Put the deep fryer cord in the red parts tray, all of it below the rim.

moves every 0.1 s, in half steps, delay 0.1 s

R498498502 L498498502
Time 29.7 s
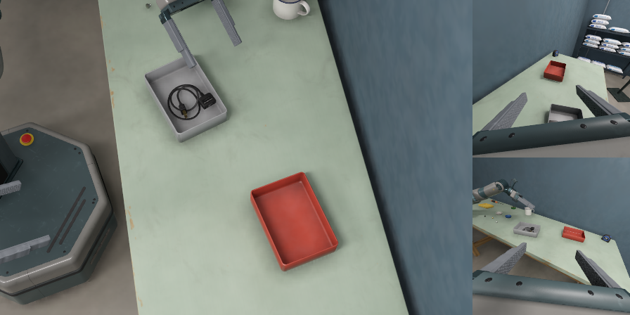C564 R392844383578542547552498415128e299885324 L483862488547546425425475438128e418865610

L495506503506494503500
L493518507513482509490
L490528508520474512500
L488530510524468515484
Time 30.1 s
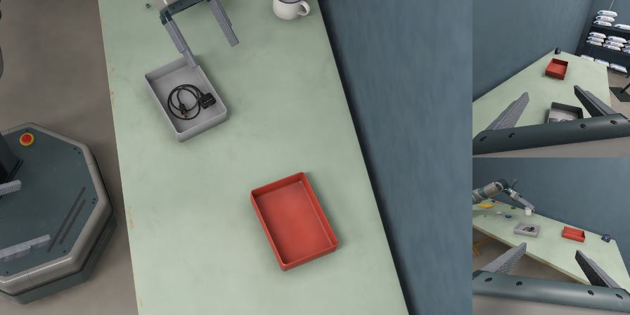C564 R392844383578542547552499415128e299885324 L482865489550552431431476432118e421866608

L484532511526466515500
L482532511525464517484
L477532512525464517500
L473532511525464517484
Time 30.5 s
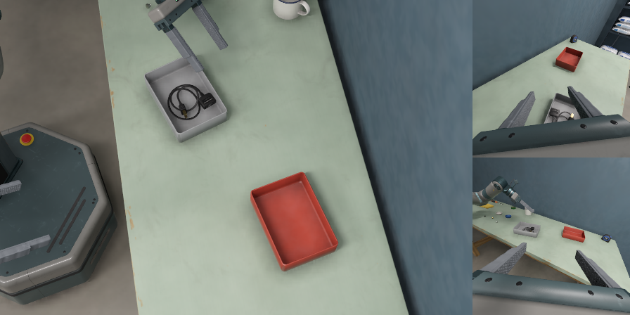C564 R392844383578542547552499415128e299884324 L479871491557565450448481417086e430868598

L469532512528466515500
L467530512528466515484e567492415
L465530514527466517500e562480418
L462530515525466517485e557468425
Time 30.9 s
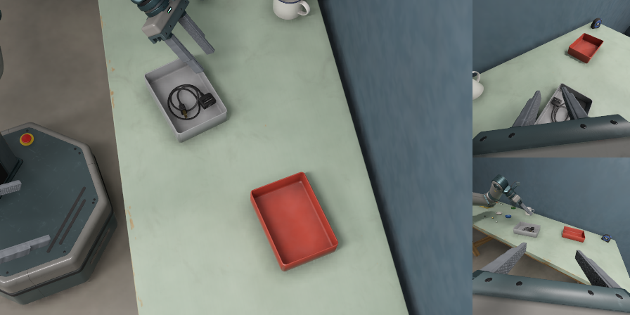C564 R392844383578542547552499415128e299884323 L475876492558575468464489407054e438869588

L459528515524470515500e548466438
L459528515518476512500e535464458
L465520512513484507500e523472476
R498498502
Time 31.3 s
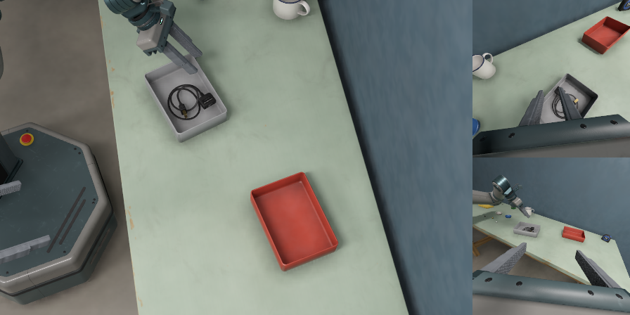C564 R392844383578542547552499415128e299884324 L468881495556582489482499402039e446862577

hold
L498500502500500502493
L498500502
hold
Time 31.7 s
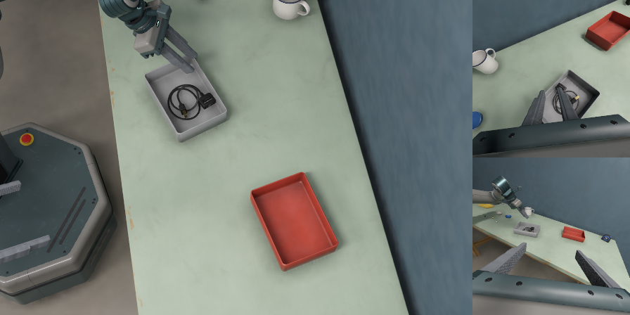C564 R392844383578542547552499415128e299885324 L467882495555583491483500401032e447861576

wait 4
L498498502
hold
hold
L490520500e496490511
L484544501e491484525
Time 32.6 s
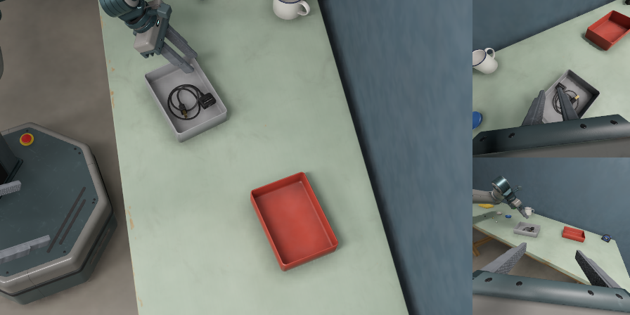C564 R392844383578542547552499415128e299885324 L467882495555583490483500401032e447861577

L479570502e486480530
L483582503e484488530
L490584500e483506523
L496580501e482520519
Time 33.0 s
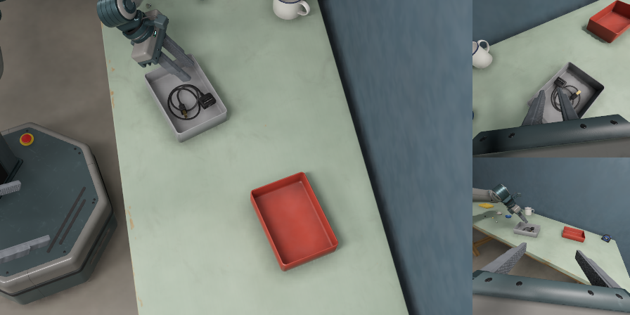C564 R392844383578542547552499415128e299885324 L465893495555583491483500401032e445859581

L500570500e483528513
L506560501500500500500e486526510
L508546500
L506536499
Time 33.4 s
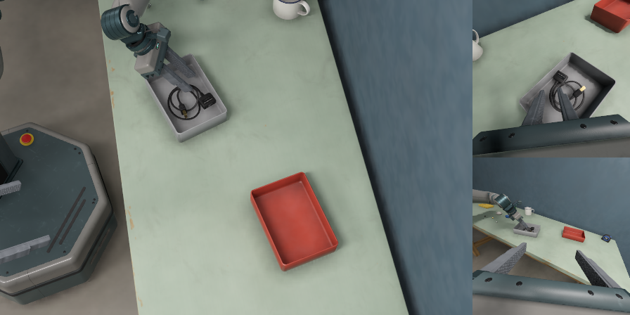C564 R392844383578542547552499415128e299884324 L465906495555583491483500401032e442863583

L504524499
L502514500
hold
hold
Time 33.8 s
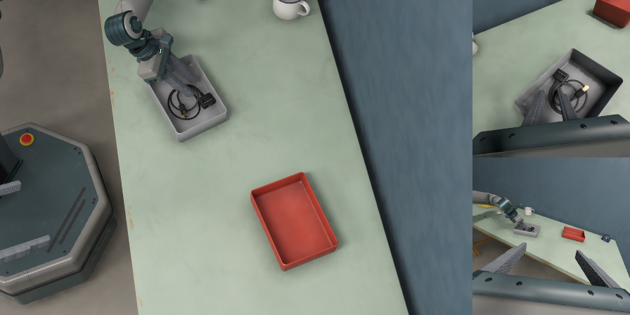C564 R392844383578542547552499415128e299885324 L466909495555583491483500401032e441865584

hold
L498498502500500500468
hold
hold
hold
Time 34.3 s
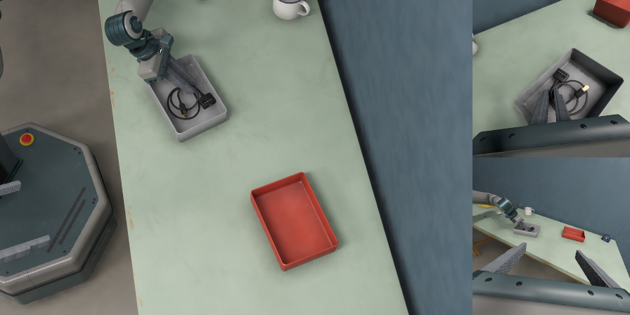C564 R392844383578542547552499415128e299885324 L466909495555583491483500401003e441865584

hold
hold
L499482494
L498464487
L496444479
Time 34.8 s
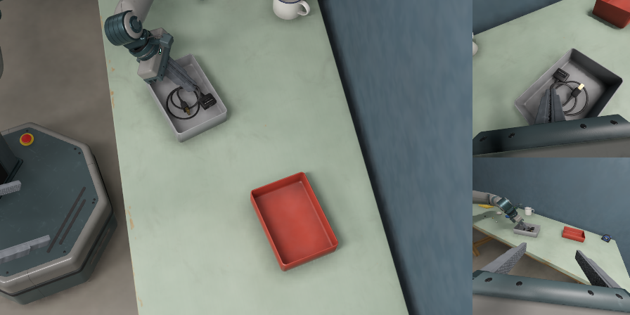C564 R392844383578542547552499415128e299885324 L466907494555583491483500401002e442864583

L495432475e533472457
L493418472e539446455
L493406470e544414460
L493390472e542380463
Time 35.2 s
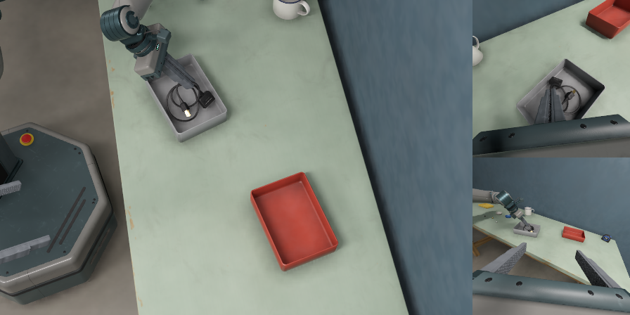C564 R392844383578542547552499415128e299885324 L465895489555583491483500401002e448857576

L494378477e533356474
L497366483e517340483
L503364484500502500500e506352491
L520374467498506498500e504388476
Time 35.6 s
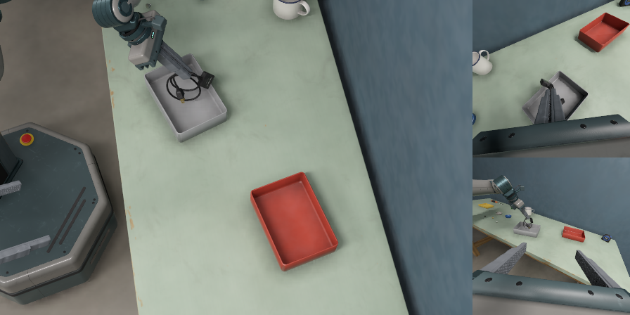C564 R392844383578542547552499415128e299884323 L465874486555583491483500401002e452832572

L539394442497510495500e511430461
L559432416497512493500e522466439
L573462396498514491500e526486426
L579484385498514491500
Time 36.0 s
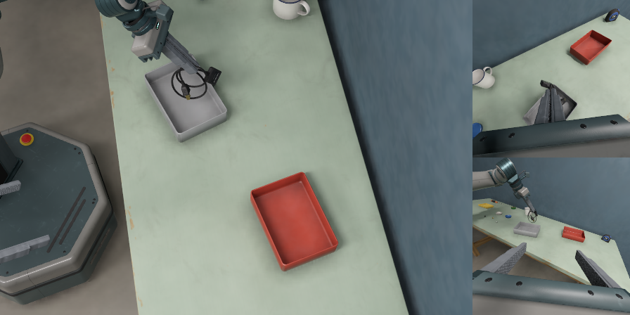C564 R392844383578542547552499415128e299884324 L473861474556582487477500403002e455823563

L582494381496514491500
L582498381496514491500
L581500383496516491500
L581500383496516491500
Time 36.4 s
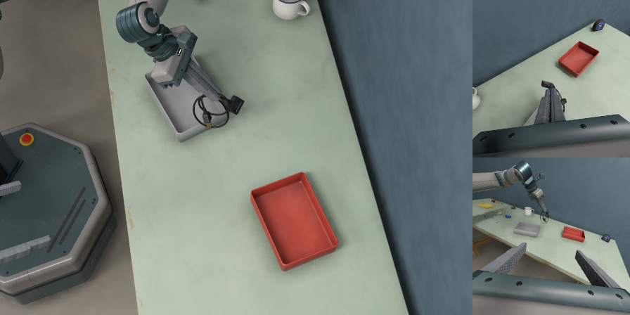C564 R392844383578542547552499415128e299884323 L487860454558579481469500405002e459824549

L581500383496516491500e514510417
L581500383496514491500e511508410
L581500383496514491500e507506410
L582500381494514491500
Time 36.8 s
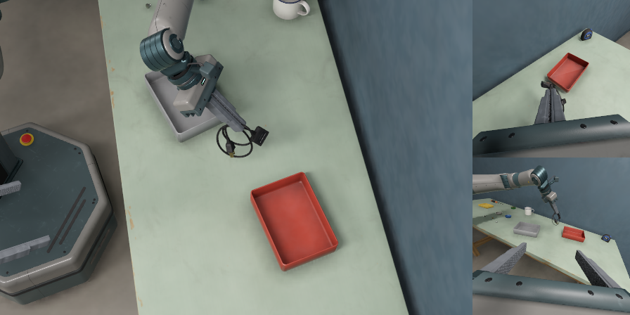C564 R392844383578542547552499415128e299884323 L500860434559577475462499408002e461825534

L581498383494514491500
L579498385496514491500
L576500388496514491500
L571500393496514491500
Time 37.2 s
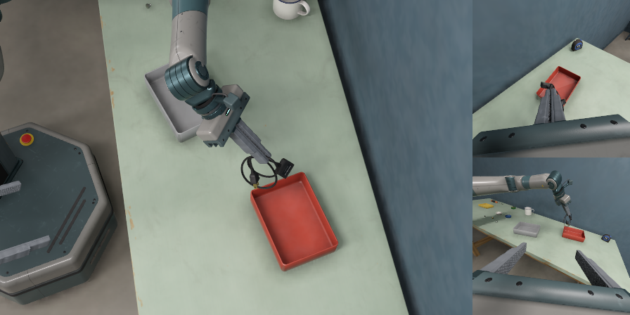C564 R392844383578542547552499415128e299884323 L513860415559574469455499411002e460826518

L567500403496512491500
L561500416498512491500
L553500425497510493500
L545504437
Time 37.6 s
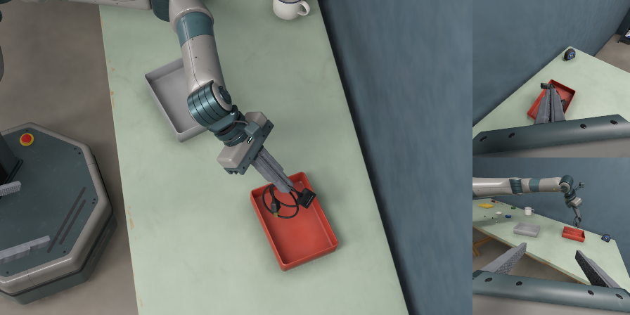C564 R392844383578542547552499415128e299884323 L524860399560572464449500414002e458827503

L536508448
L528516462
L517520477
L508518489
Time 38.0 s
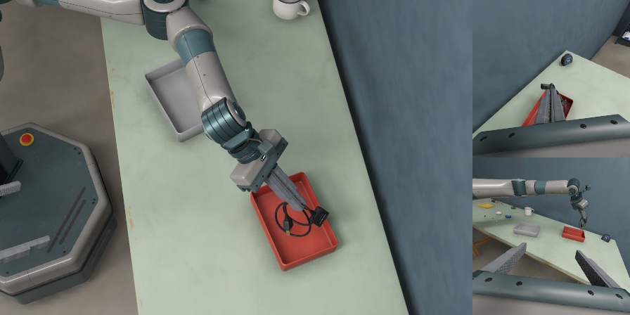C564 R392844383578542547552499415128e299884323 L529862391560571463448500415002e455828494

hold
hold
hold
hold
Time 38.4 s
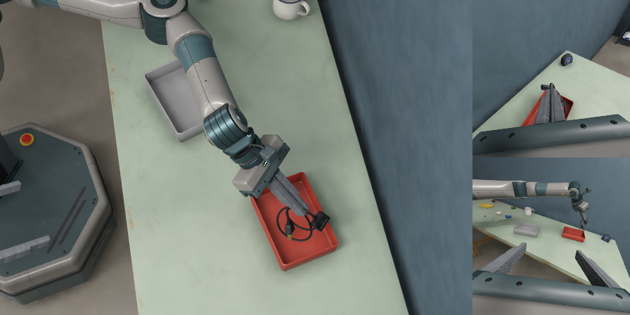C564 R392844383578542547552499415128e299884323 L529864390560571463448500415002e455829493

hold
hold
L499496504
L499496506
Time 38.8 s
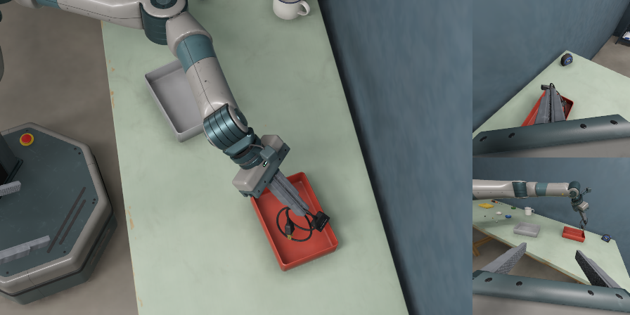C564 R392844383578542547552499415128e299884323 L529864390560571463448500415002e455829493

hold
hold
hold
hold
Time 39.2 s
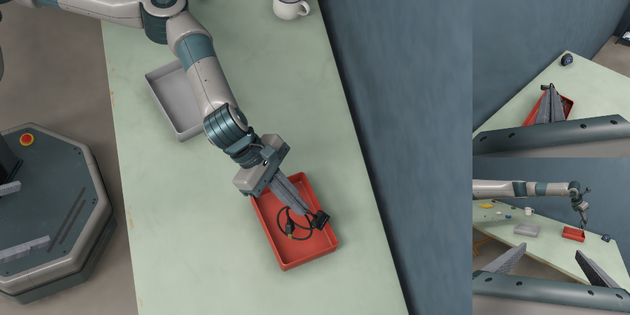C564 R392844383578542547552499415128e299884323 L529864391560571463448500415002e455829493

L501516506
L502538511
L504562513
L504574511498500498500
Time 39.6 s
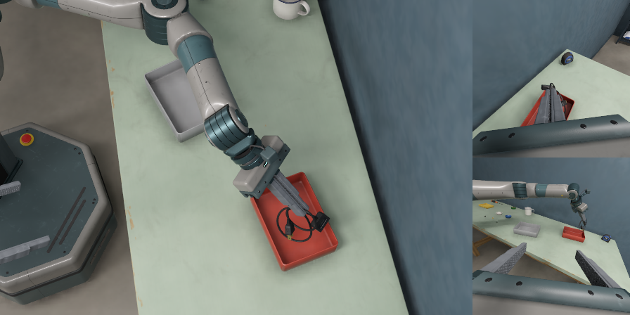C564 R392844383578542547552499415128e299884323 L530868392560571463448500415002e455832494

L500584508
L499588506
L499590514
L501588525
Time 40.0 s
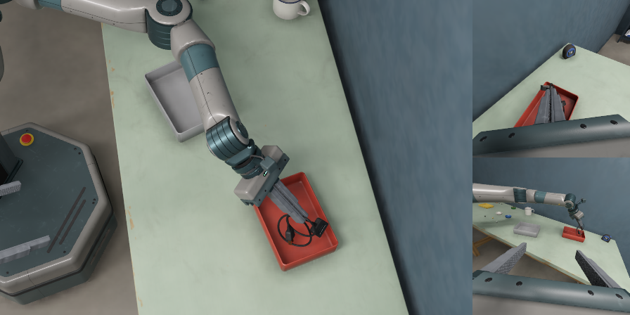C564 R392844383578542547552499415128e299884323 L530881392561570463448500415002e456838496

L504578545
L504566562500502500500
L505554570e512528563
L505548570
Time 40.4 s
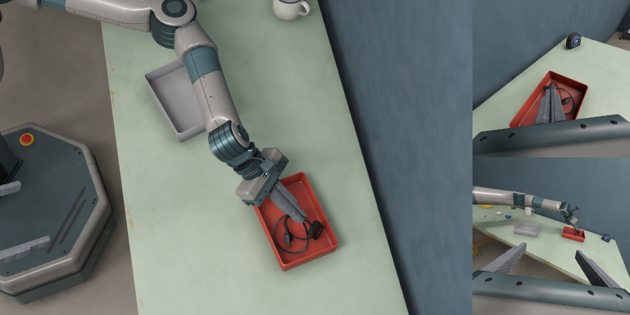C564 R392844383578542547552499415128e299884323 L531894399561570463447500415002e457846502

L503546558
L502548545
L502542531
L501534518
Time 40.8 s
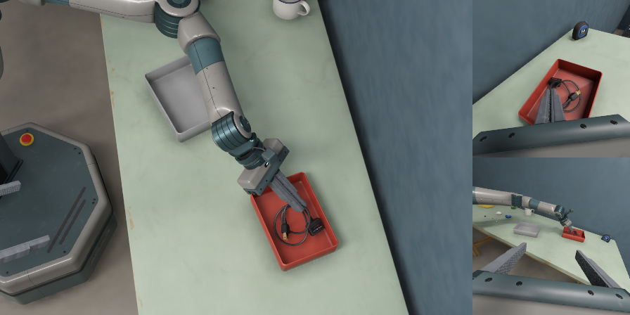C564 R392844383578542547552499415128e299884324 L532902408560570462447500415002e459850512

L500522512
hold
hold
hold
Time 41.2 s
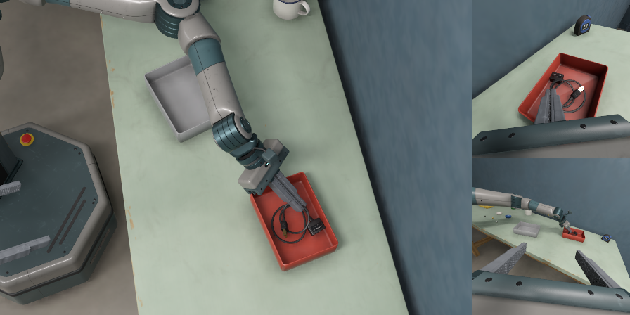C564 R392844383578542547552499415128e299884324 L532906410560570462447500415002e459853514

L500498502500500500523
hold
hold
hold
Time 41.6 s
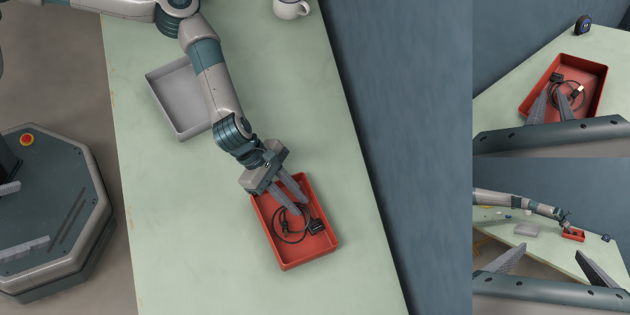C564 R392844383578542547552499415128e299884324 L533906410560570462447500415025e459853514

L497496504
L493480507
L486458512
L477430516
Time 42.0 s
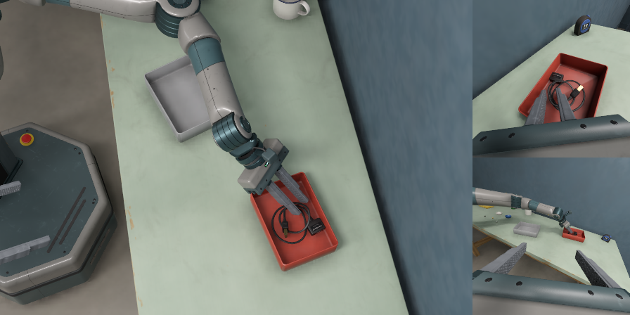C564 R392844383578542547552499415128e299884324 L532904410560570462447500415025e459852515

L468408520500500500524
L458396529
L451392531500500500540e509438540
L453400532e505444536
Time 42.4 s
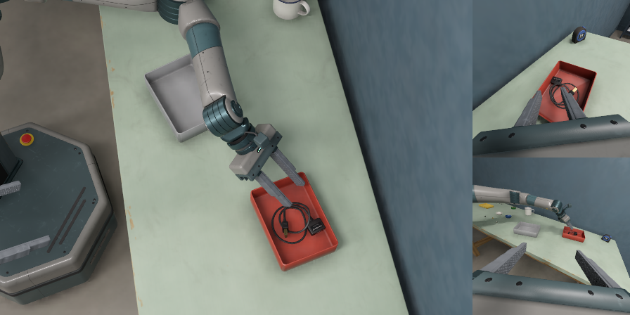C564 R392844383578542547552499415128e299885324 L526889414561570462447500415070e461844521

Re502502500 L458412527
L472442519
hold
L495490505
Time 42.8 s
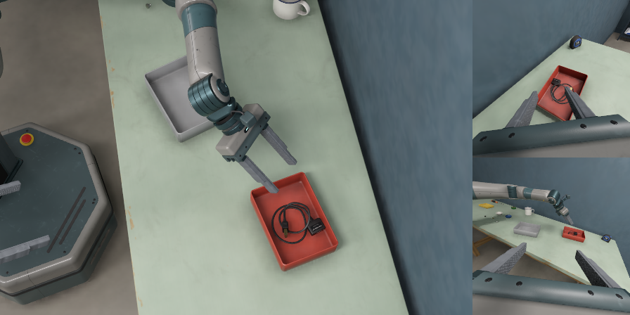C564 R392844383578542547552499415128e299885324 L520878417561570462447500415070e461839525

hold
hold
hold
hold
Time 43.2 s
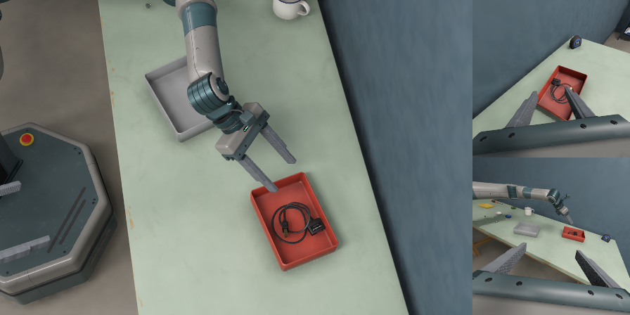C564 R392844383578542547552499415128e299884324 L520877417560570462447500415070e461839525

hold
hold
hold
hold
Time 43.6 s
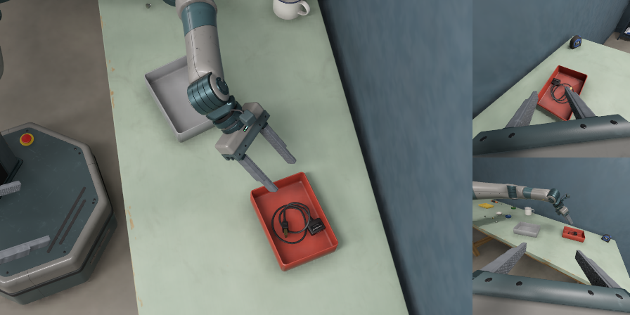C564 R392844383578542547552499415128e299884324 L520877417560570462447500415070e461839525

done
